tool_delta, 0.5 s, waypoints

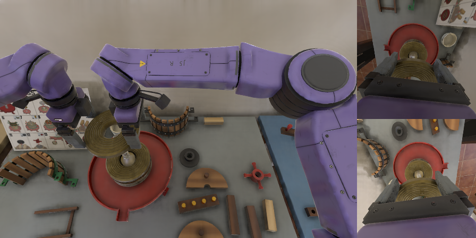R -118 413 284, 2 100 -1, 0 -1 -100, 94. L -272 413 287, -1 100 1, 1 -1 100, 94. Base. Head 0 52. Camera 761, 0 79 62, 100 0 0

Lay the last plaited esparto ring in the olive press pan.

R496501547501498499500 L494498548501498499500 B500500500 E500499
